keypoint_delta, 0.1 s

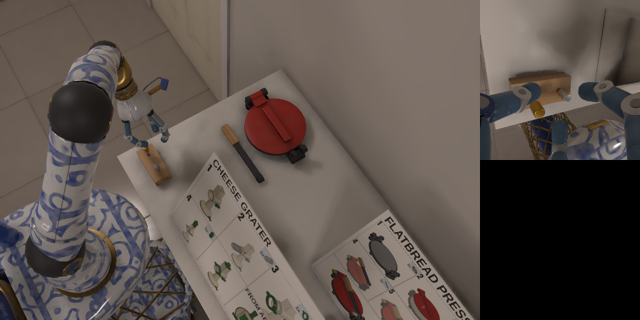R -195 1029 487, 32 89 -33, 4 -37 -93, 44, tips 0 -30 147, 26 15 147, -26 15 146. Base. Camera 1162, 3 92 38, 100 -3 0

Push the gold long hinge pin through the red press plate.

R470514495498501493512489490t500500500i500500500m500500500
